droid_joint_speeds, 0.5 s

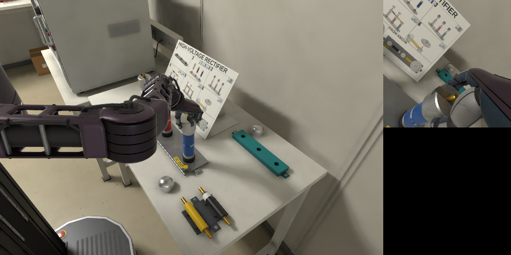R joints 87 23 -104 95 49 -59 73, 556 12 182, 0 0 -100, 97 26 0, 48, tips 13 10 104, 20 72 105, 5 71 105, -8 36 47, -18 35 42. Torso joints 711. Base. Camera 364 -581 701, 25 71 -66, 94 -33 -1

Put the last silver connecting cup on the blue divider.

[0.14, 0.16, -0.01, 0.02, 0.19, 0.07, -0.18, 0.03, -0.001, -0.045, 0.000, 0.000, 0.028, 0.000, 0.000, 0.030, 0.001, 0.000, 0.000, 0.005, -0.001, -0.002, 0.006, -0.006, 0.000, 0.000, 0.000]
